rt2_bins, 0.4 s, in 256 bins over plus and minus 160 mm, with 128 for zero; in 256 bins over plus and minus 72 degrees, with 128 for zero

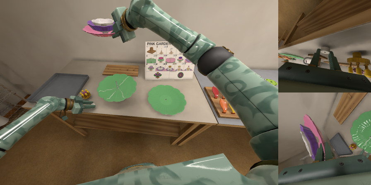R 668 26 390, 67 54 -51, -41 -30 -86, 4. L 526 243 27, 35 -62 -70, 86 50 -1, 28. Base. Camera 134 -12 551, 65 -11 -76, -16 -99 0

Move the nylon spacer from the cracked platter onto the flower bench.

0 128 128 128 128 128 128 255 128 128 126 128 128 128 211 128 128 128
